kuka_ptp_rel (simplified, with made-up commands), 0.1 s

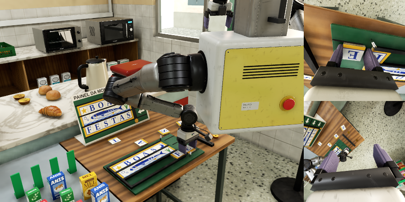R joints 113 23 -80 93 101 -104 72, 507 -60 544, 21 0 -98, 0 -100 0, 94. L joints 64 35 -115 126 48 -74 -43, 282 120 24, 0 0 -100, -57 82 0, 57. Torso joints 423. Base. Camera -724 388 697, 92 -10 -39, -12 -99 -2

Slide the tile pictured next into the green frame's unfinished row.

L: PTP_REL {A1 -0.19, A2 1.40, A3 -0.61, A4 1.15, A5 -1.05, A6 0.10, A7 0.04}
L: GRIP(63.6)
